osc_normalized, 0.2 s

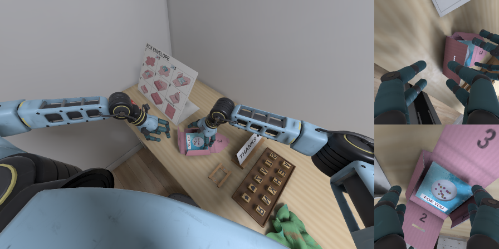R 430 60 54, 3 28 -96, -60 -76 -24, 112, tips 18 -67 131, 19 66 131, -19 66 131, -19 -66 131. L 359 216 98, 19 -42 -89, 37 -81 46, 34, tips 19 26 131, 19 -25 131, -19 -25 131, -19 26 131. Base. Camera 122 24 586, 54 18 -82, 31 -95 0

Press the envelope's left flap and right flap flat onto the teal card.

[-0.006, 0.015, -0.007, -0.094, 0.039, -0.198, -1.00, 0.000, 0.000, 0.000, 0.000, 0.000, 0.000, 0.000, 0.000, 0.000, 0.000, 0.000, 0.000, 0.000, 0.000, 0.000, 0.000, 0.000, 0.000, 0.38, 0.000, 0.000, 0.000, 0.000, 0.000, 0.000, 0.000, 0.000, 0.000, 0.000, 0.000, 0.000, 0.000, 0.000, 0.000]
